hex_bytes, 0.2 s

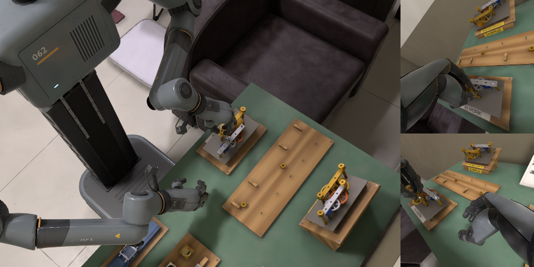R -102 1095 420, 7 74 67, 95 16 -28, 30, tips 17 23 123, 26 70 125, 6 70 125, -15 71 121. L -9 1056 574, 4 100 1, -100 4 -5, 7, tips 16 -35 123, 25 -60 124, 6 -57 124, -14 -43 56. Base. Camera 1158, -6 88 47, 100 7 0

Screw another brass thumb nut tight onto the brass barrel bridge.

800800800800800800AF680080080080080080080080080080080080080B805821800800800FFF80080080080080D7F3800800800800800800800800800
